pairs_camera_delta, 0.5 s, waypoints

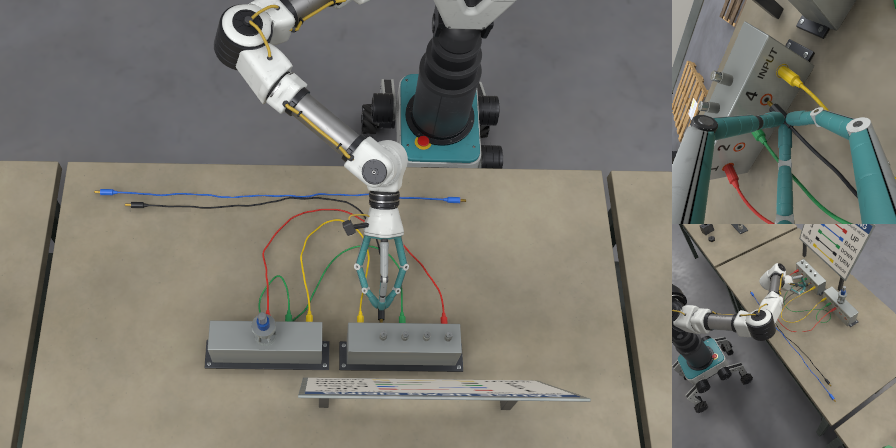R 91 161 1748, -1 97 26, -2 -26 97, 3, tips 0 -7 198, 6 6 199, -7 6 199. Base. Camera 1703, 2 -43 -90

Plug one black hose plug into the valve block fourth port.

position x=-1 y=+13 z=-8 rotation rx=+0.0 ry=-0.1 rz=+0.1 grip=+6 thumb thumb_x=+0 thumb_y=+13 thumb_z=-5 index index_x=-17 index_y=-12 index_z=-9 middle middle_x=+18 middle_y=-11 middle_z=-9
